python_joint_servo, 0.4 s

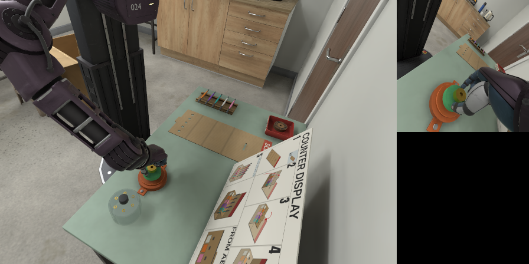R joints 75 53 -127 77 -33 44 64, 404 -249 64, 1 0 -100, -18 98 0, 22, tips 13 15 104, 12 63 105, 5 37 62, -8 34 55, -18 33 50. Torso joints 757. Base. Camera 709 -489 598, -39 60 -70, 78 62 10
arm.servo_j([1.317, 0.917, -2.212, 1.345, -0.571, 0.763, 1.115])
arm.gripper.move(0.022)
arm.move_thumb(0.013, 0.015, 0.104)
arm.move_index(0.012, 0.063, 0.105)
arm.move_middle(0.005, 0.037, 0.062)
arm.move_ring(-0.008, 0.034, 0.055)
arm.move_little(-0.018, 0.033, 0.050)
torso.move(0.757)
base.move(0.000, 0.000, 0.000)

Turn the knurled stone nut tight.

arm.servo_j([1.319, 0.676, -2.220, 1.111, -0.805, 1.220, 0.658])
arm.gripper.move(0.014)
arm.move_thumb(0.012, 0.022, 0.104)
arm.move_index(0.013, 0.056, 0.105)
arm.move_middle(0.005, 0.036, 0.062)
